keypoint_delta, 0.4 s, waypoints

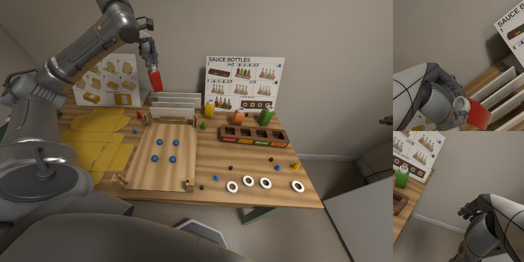R 573 283 233, 0 100 0, 33 0 94, 104, tips 9 -10 133, 25 112 135, 6 113 135, -11 113 131. L -193 238 585, -1 100 1, -9 1 -100, 22, tips 15 -30 134, 27 -69 135, 7 -68 135, -11 -46 60. Base. Camera 531, 0 75 66, 100 0 0

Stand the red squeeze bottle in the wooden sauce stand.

R500500500m500500500 L639528441497500514509500483t504471490i497515495m499515493r500500500 B500500500
